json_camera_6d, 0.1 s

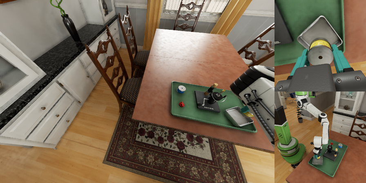R 673 118 543, 0 58 81, 97 21 -15, 57. Base. Camera 633, 0 -58 -81
{"arm": {"position": [0.673, 0.118, 0.543], "rotation": [0.252, -0.785, 0.565, 0.968, 0.206, -0.146], "gripper": 0.057}, "base": [0.000, 0.000, 0.000]}

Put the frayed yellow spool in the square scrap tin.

{"arm": {"position": [0.672, 0.129, 0.559], "rotation": [0.253, -0.787, 0.562, 0.968, 0.204, -0.149], "gripper": 0.046}, "base": [0.000, 0.000, 0.000]}
